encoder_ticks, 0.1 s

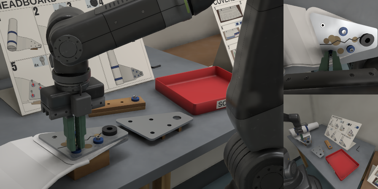R joints -69 11 100 0 69 -116, 248 306 74, 0 0 -100, 9 -100 0, 8. Torso joints 319. Base. Camera -519 575 530, 81 -44 -40, -47 -88 1
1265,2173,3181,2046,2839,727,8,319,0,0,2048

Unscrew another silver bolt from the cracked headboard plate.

1266,2172,3181,2045,2839,385,0,319,0,0,2048
